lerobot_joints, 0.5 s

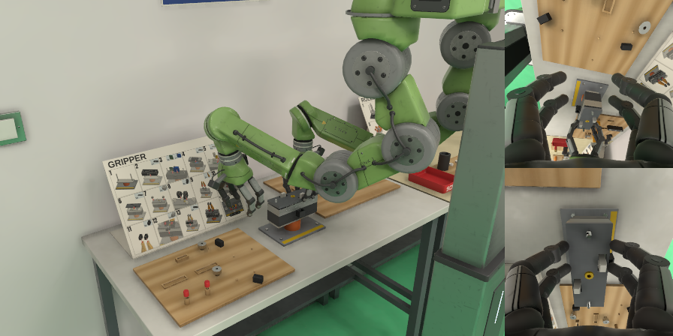R joints -27 -3 31 83 125 142 -23, 441 -14 124, 1 2 -100, -99 10 -1, 53, tips 19 -34 146, 18 36 146, -18 35 146, -18 -35 146. L joints 19 -28 71 69 133 152 -72, 425 250 189, 3 -26 -96, 100 9 0, 60, tips 18 38 146, 18 -38 147, -18 -38 147, -18 38 147. Torso joints 814. Base. Camera -383 977 762, 67 -63 -40, -69 -72 -2
{"right_j1.pos": -26.6, "right_j2.pos": -2.8, "right_j3.pos": 30.8, "right_j4.pos": 83.0, "right_j5.pos": 125.1, "right_j6.pos": 142.1, "right_j7.pos": -22.9, "right_grip.pos": 42, "right_thumb_x.pos": 18.5, "right_thumb_y.pos": -33.6, "right_thumb_z.pos": 146.3, "right_index_x.pos": 18.4, "right_index_y.pos": 35.6, "right_index_z.pos": 146.1, "right_middle_x.pos": -18.4, "right_middle_y.pos": 34.6, "right_middle_z.pos": 146.1, "right_ring_x.pos": -18.4, "right_ring_y.pos": -34.7, "right_ring_z.pos": 146.2, "left_j1.pos": 19.3, "left_j2.pos": -28.4, "left_j3.pos": 70.6, "left_j4.pos": 69.5, "left_j5.pos": 132.7, "left_j6.pos": 152.2, "left_j7.pos": -71.5, "left_grip.pos": 47, "left_thumb_x.pos": 18.2, "left_thumb_y.pos": 37.9, "left_thumb_z.pos": 146.5, "left_index_x.pos": 18.4, "left_index_y.pos": -37.9, "left_index_z.pos": 146.6, "left_middle_x.pos": -18.4, "left_middle_y.pos": -37.9, "left_middle_z.pos": 146.7, "left_ring_x.pos": -18.4, "left_ring_y.pos": 37.9, "left_ring_z.pos": 146.7, "t1.pos": 814.3, "forward.pos": 0.0, "left.pos": 0.0, "turn_left.pos": 0.0}

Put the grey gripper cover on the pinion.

{"right_j1.pos": -27.3, "right_j2.pos": -2.5, "right_j3.pos": 31.7, "right_j4.pos": 81.6, "right_j5.pos": 122.5, "right_j6.pos": 143.7, "right_j7.pos": -23.9, "right_grip.pos": 31, "right_thumb_x.pos": 18.4, "right_thumb_y.pos": -26.0, "right_thumb_z.pos": 144.5, "right_index_x.pos": 18.4, "right_index_y.pos": 25.9, "right_index_z.pos": 144.7, "right_middle_x.pos": -18.4, "right_middle_y.pos": 22.8, "right_middle_z.pos": 144.1, "right_ring_x.pos": -18.4, "right_ring_y.pos": -25.8, "right_ring_z.pos": 144.5, "left_j1.pos": 19.3, "left_j2.pos": -28.5, "left_j3.pos": 70.7, "left_j4.pos": 69.5, "left_j5.pos": 132.6, "left_j6.pos": 152.3, "left_j7.pos": -71.5, "left_grip.pos": 48, "left_thumb_x.pos": 18.1, "left_thumb_y.pos": 38.7, "left_thumb_z.pos": 146.5, "left_index_x.pos": 18.4, "left_index_y.pos": -38.4, "left_index_z.pos": 146.7, "left_middle_x.pos": -18.4, "left_middle_y.pos": -38.0, "left_middle_z.pos": 146.1, "left_ring_x.pos": -18.4, "left_ring_y.pos": 38.0, "left_ring_z.pos": 146.1, "t1.pos": 814.2, "forward.pos": 0.0, "left.pos": 0.1, "turn_left.pos": 0.0}
